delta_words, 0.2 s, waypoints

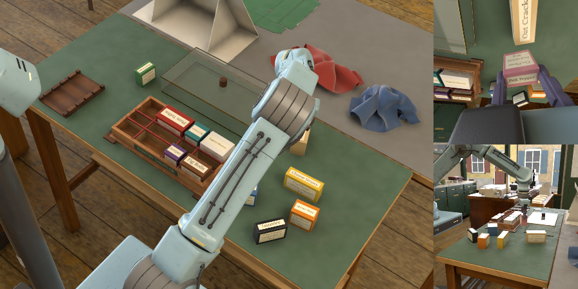R 215 1076 993, 1 100 0, 97 -1 -23, 46. Base. Camera 1219, 2 76 64, 100 -3 0

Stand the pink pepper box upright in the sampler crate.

R left 53 down 1 away 1 cw 4 close 9 B500500500
